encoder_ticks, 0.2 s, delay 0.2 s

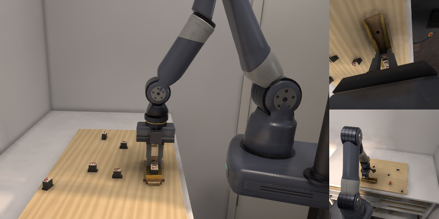R joints -18 38 111 0 30 92, 392 109 864, 1 0 -100, -96 -28 -1, 21. Torso joints 529. Base. Camera 188 870 1269, 22 -93 -29, -97 -24 4
1840,2476,3314,2043,2394,3097,21,529,0,0,2048

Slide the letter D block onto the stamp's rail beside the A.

1830,2476,3314,2044,2394,3105,0,529,0,0,2048
